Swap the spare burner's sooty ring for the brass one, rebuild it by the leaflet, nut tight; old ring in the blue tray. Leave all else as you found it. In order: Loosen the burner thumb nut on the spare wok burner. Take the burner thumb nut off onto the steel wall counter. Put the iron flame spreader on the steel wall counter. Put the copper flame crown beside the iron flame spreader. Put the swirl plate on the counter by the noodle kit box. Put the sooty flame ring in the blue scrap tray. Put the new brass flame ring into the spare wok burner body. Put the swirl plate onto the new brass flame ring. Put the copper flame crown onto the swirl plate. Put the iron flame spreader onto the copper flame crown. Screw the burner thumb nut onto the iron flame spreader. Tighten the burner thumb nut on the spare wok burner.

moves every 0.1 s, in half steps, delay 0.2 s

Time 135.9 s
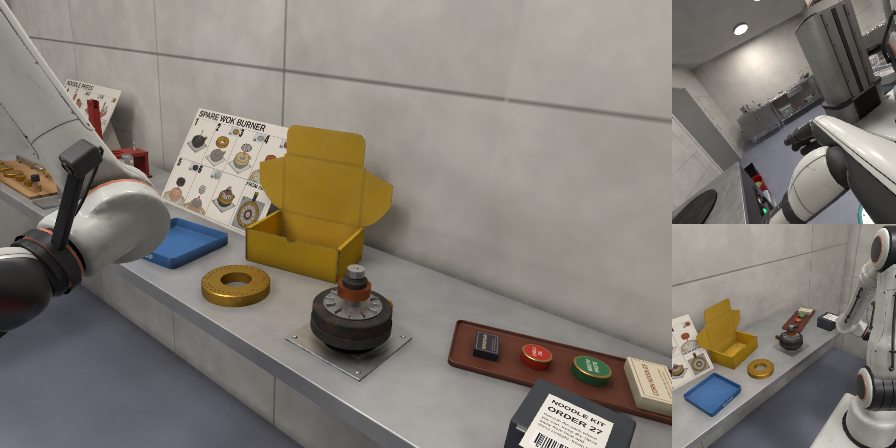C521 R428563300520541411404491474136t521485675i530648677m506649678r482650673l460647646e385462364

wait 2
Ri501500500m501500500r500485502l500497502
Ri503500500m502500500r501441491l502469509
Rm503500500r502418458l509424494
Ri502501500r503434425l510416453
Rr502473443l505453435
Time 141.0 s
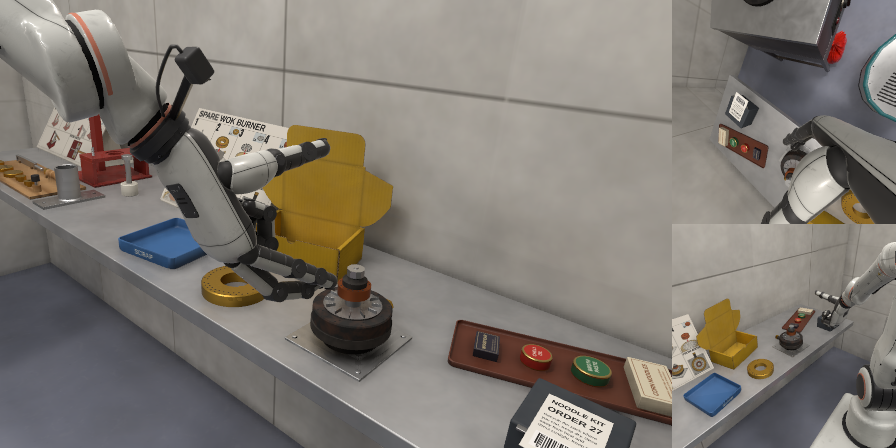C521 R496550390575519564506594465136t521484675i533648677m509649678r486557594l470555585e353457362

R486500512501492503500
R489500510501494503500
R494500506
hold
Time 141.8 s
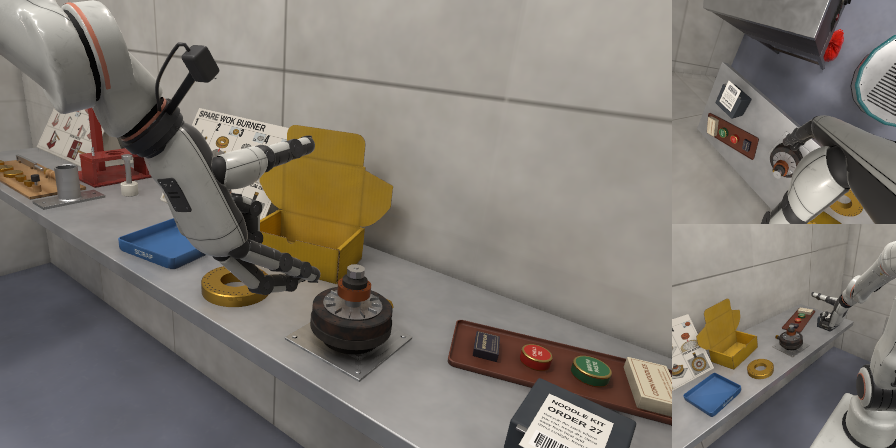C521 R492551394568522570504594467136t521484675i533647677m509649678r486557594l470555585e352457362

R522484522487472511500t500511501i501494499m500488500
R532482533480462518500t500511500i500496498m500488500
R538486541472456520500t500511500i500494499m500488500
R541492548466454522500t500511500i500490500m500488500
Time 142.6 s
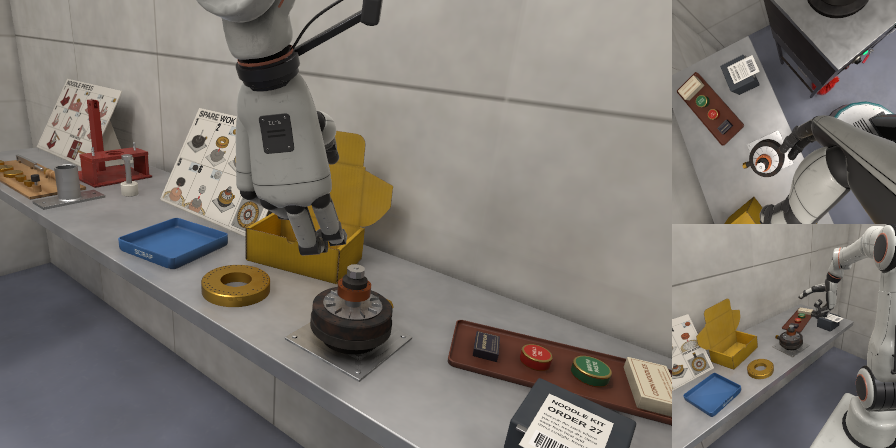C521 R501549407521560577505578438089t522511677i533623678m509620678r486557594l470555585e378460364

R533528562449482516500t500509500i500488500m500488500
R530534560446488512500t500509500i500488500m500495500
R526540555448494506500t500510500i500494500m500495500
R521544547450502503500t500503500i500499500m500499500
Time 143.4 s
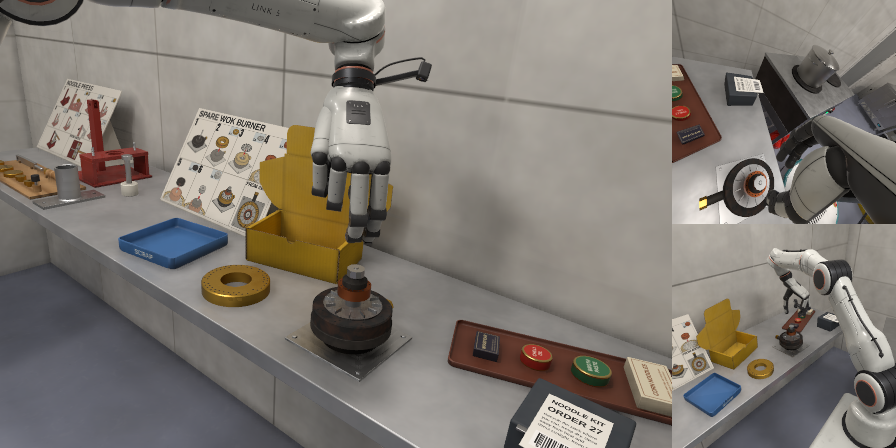C521 R513566426498599510504510401046t522532676i533600678m509599678r486557593l470555584e419493399

R501520503489504498500t500502500i500499500m500499500r501500500l500501500
R497512501t499495501i500503501m500504501r500500501l500500501
R497504501i501505501m500506502r500500502
hold
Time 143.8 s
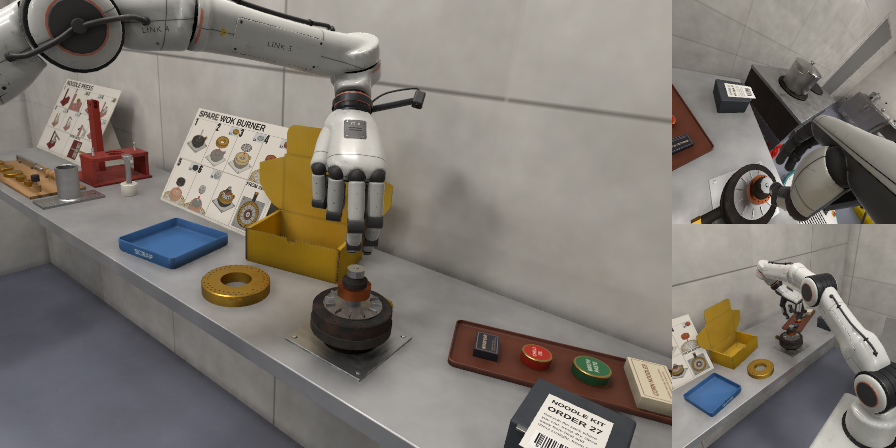C521 R513572427500600500500500400040t521537676i533598678m509598677r486557593l470556584e421500404

hold
hold
hold
R497496498
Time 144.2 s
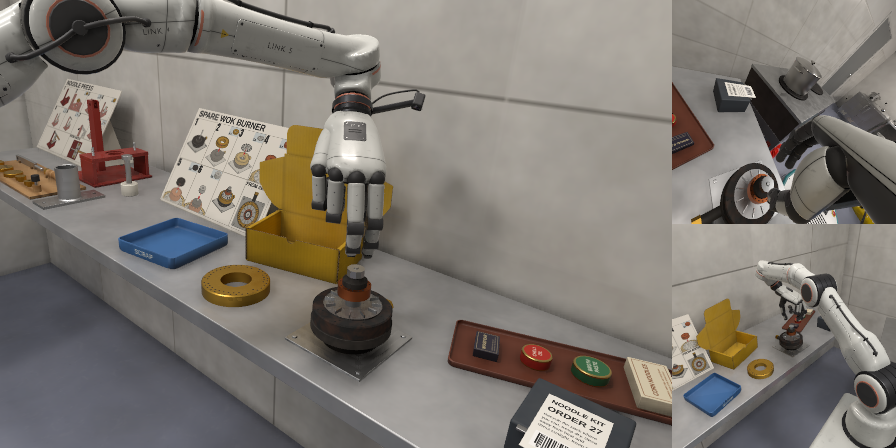C521 R513572427500600500500500400046t521533676i534600678m509600678r486557594l469556585e421500404

R495496497
hold
hold
hold
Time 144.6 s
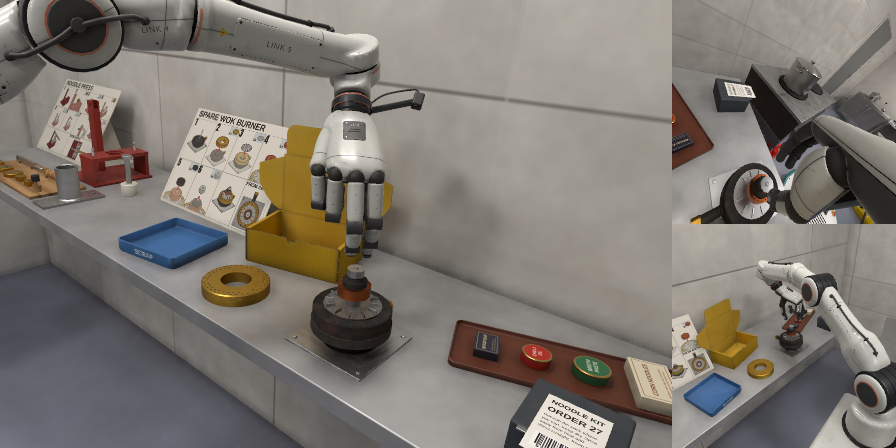C521 R513572427500600500500500400046t521533676i534600678m509600678r486557594l469556585e421499404

R499510502500508500500
R498524503500516500500
R500536504500520500500
R500538504500522500500
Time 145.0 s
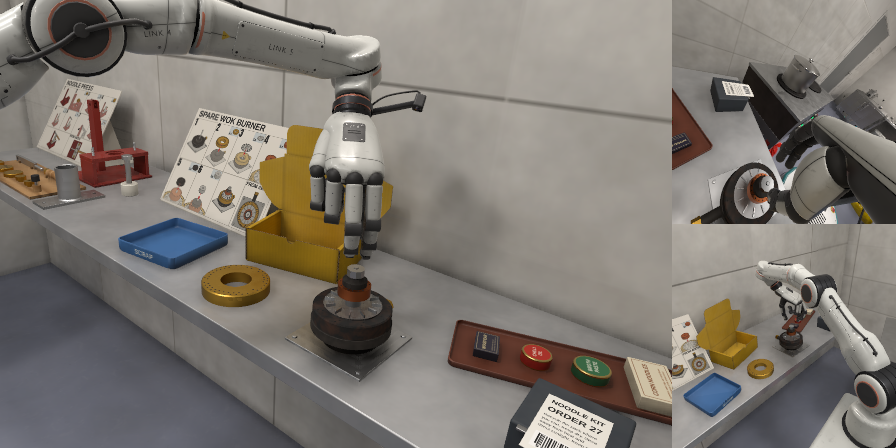C521 R513574427500600500496500400046t521533676i534600678m509600678r486557594l469556585e422501404

R501536503500516500500
R499530502
R498524499
R498520499
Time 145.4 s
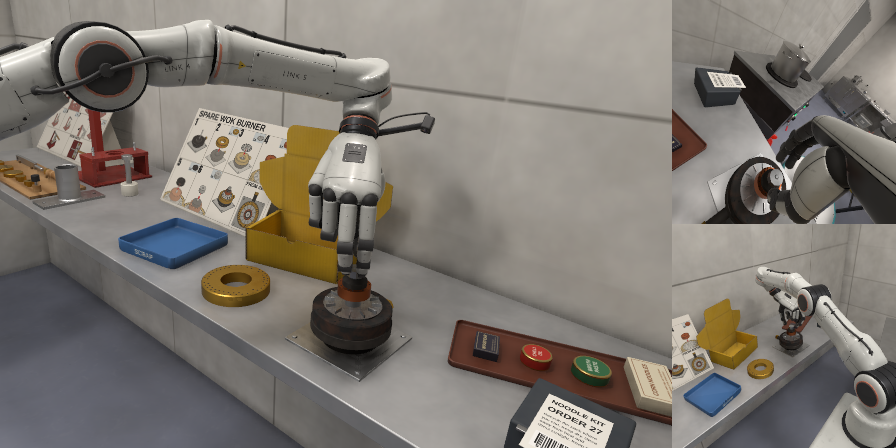C521 R513582428500600499483500401046t521533676i534600678m509600678r486557594l469556585e426511406

R498512499
hold
hold
hold
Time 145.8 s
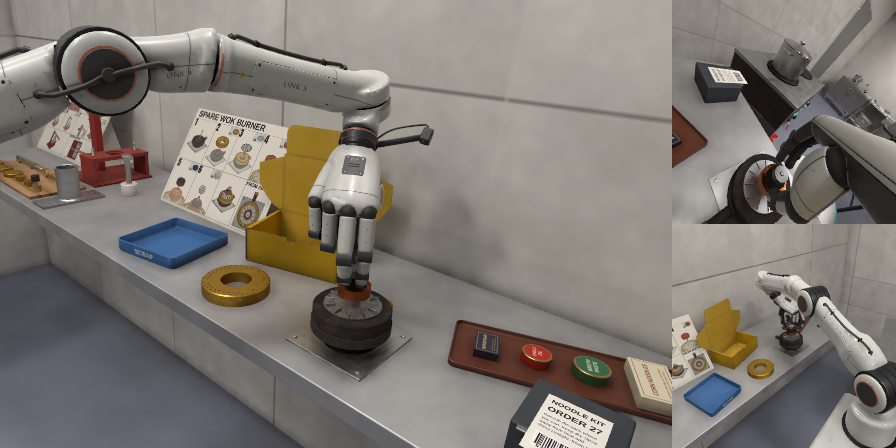C521 R513586428500600500483500401046t521533676i534600678m509600678r486557594l469556585e427512407

hold
Rt500505500i500496500m500495500
hold
Ri500496500m500495500
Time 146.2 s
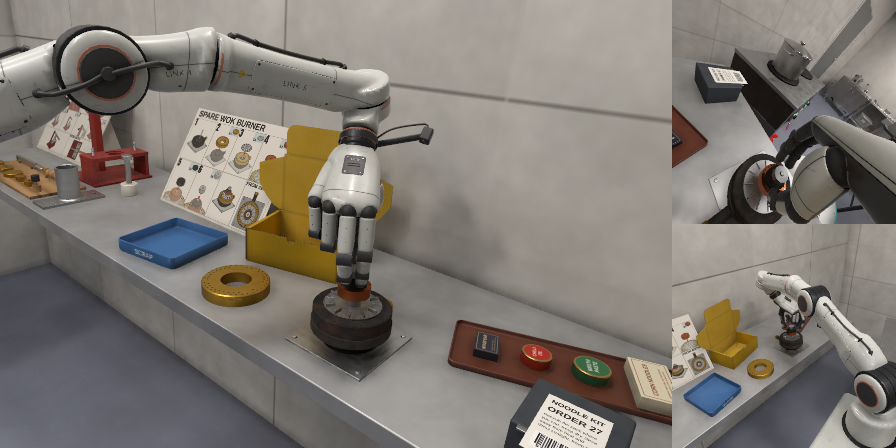C521 R513586428500600500483500401043t521534676i534599678m509599678r486557594l469556585e427512406

Rt500503500i500496500m500495500
Rt500503500i500496500m500495500
Rt500503500i500496500m500495500
Rt500503500i500496500m500495500
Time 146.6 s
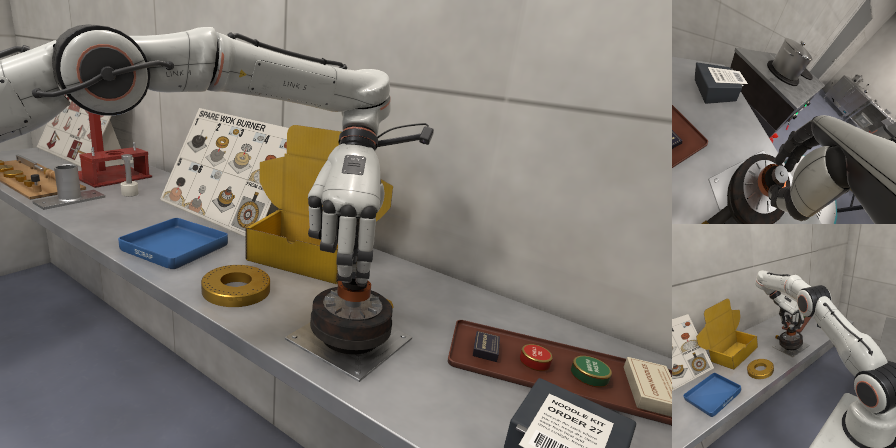C521 R513586428500600500483500401033t521539676i534594678m509593678r486557594l469556585e427512406

Rt500503500i500496500m500495500
Rt500504500i500496500m500500499
Rt500504500i500495500m500501499
Rt500504500i500501500m500501500
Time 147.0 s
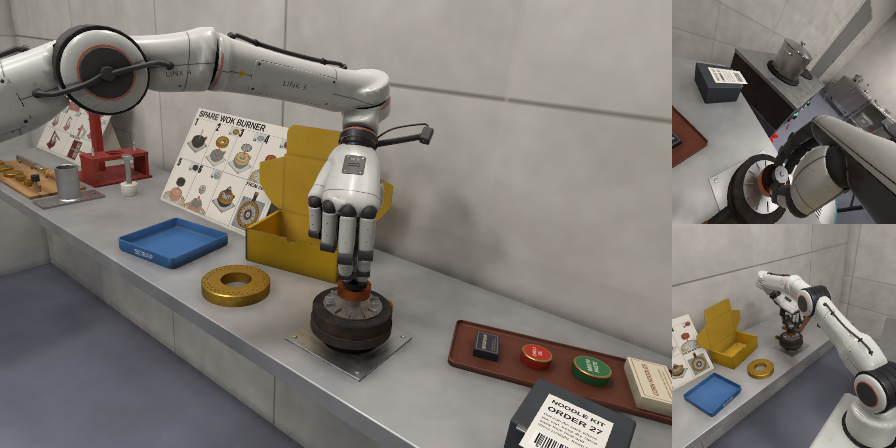C521 R513586428500600500483500401024t521543676i534589678m509588678r486557594l469556585e427512406

Rt501506499i499497499m500496499
Rt502521493i498488496m500488496r500501497l501500497
Rt504534486i497481493m499482492r500500496l501501496
Rt503527490i497485495m499486494r500500496
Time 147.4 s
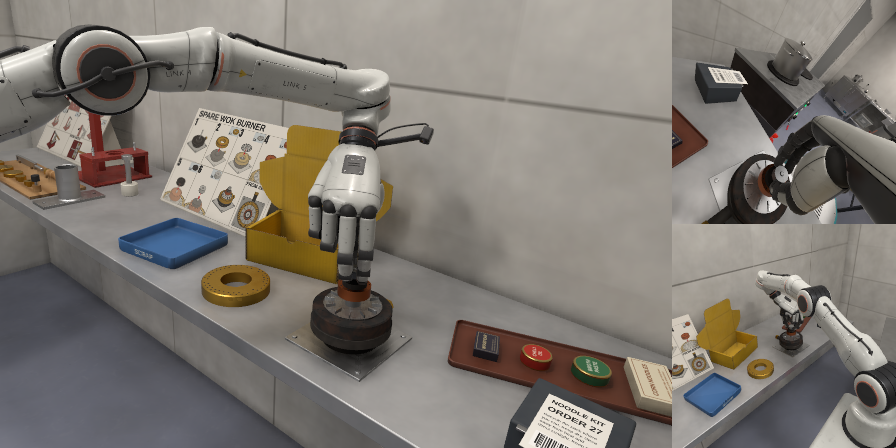C521 R513586428500600500483500401020t521546676i534588678m509588678r486557593l470556584e427512406

Rt503530488i497484494m499485493r500500496l501501496
Rt504534487i496482494m499483493r500500496
Rt505538484i496480493m499481492r500501496l501501497
Rr500501496l500501497
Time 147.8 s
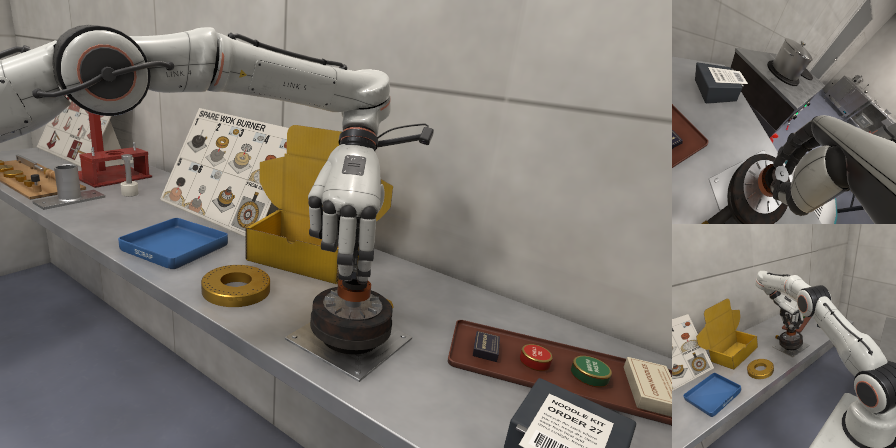C521 R514586428500600500483500401018t521547676i534587677m508587677r486557588l470557579e427512407

R497496498500494500500r499501496l500501497
R497496498500482500500r499501496l500501497
R497496498500468500500
R496496500501460498500m500483492r500502498l500501498
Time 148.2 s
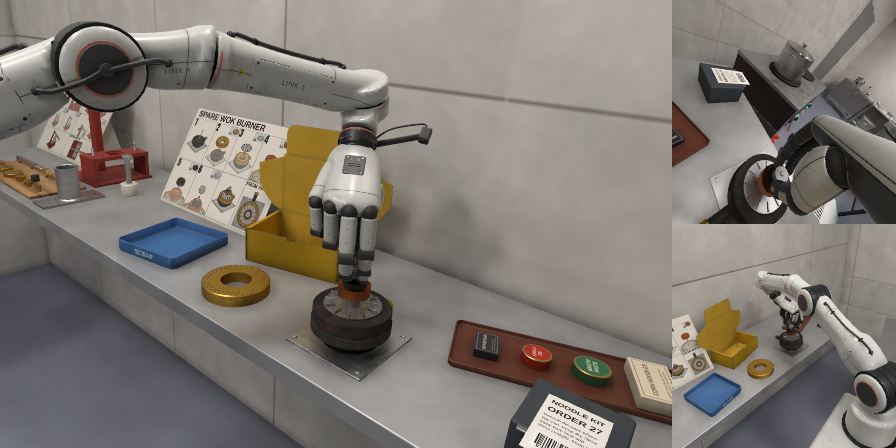C521 R514586428500600499487499401018t521547676i534587678m508586677r486558583l470558575e426511406

R497496498501454498500t502535486i497481493m500485493r500502498
R498496499501448498500t498528489i498484494m501489494r500502498l500501498
R498496499500442500500t496530489i498482494l500500499
R500494500501432498500t494533486i497480492m500489494
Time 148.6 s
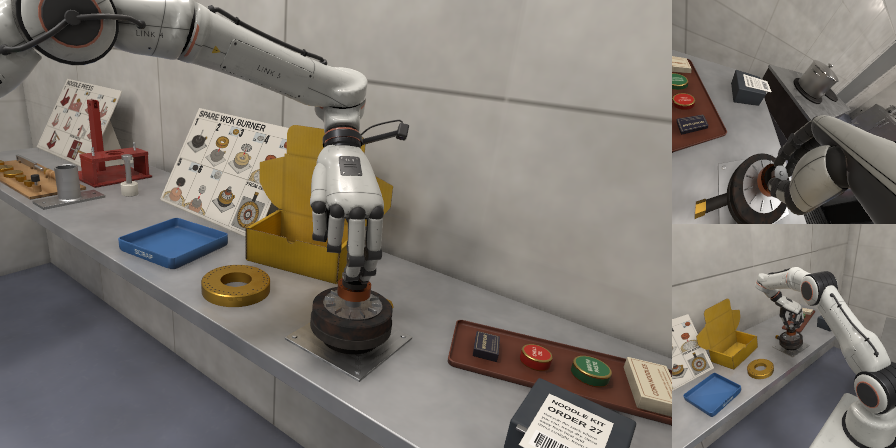C521 R513586428499600500524500403017t528548676i533588678m508583676r486560579l469560572e417494403

R500494500499422497500t494537484i496478492m500486494
R498494499499416497500t495534486i496480493m500486494
R497494498501414498500t499536484i496479492m500483492
R495494497501412498500
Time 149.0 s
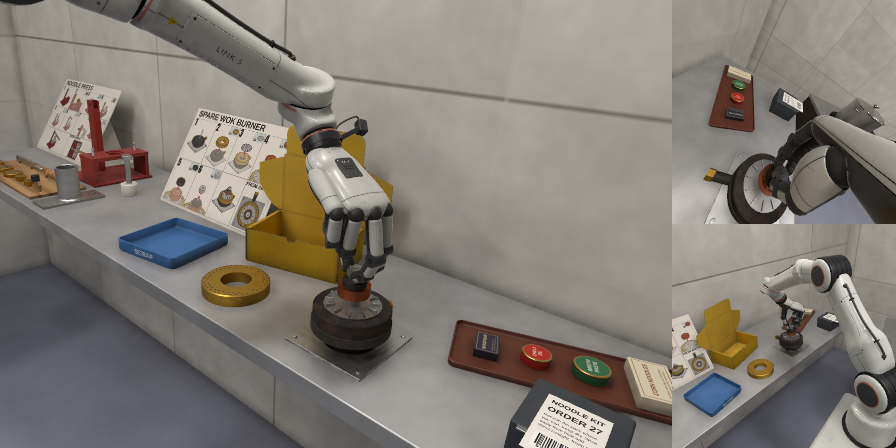C521 R513586428499600499572500431017t522548675i534587678m508587677r486561579l468560572e407480395

R495494497501416498500t500536485
R497494498501432498500
R497494498503448499500
R497494498503456499500
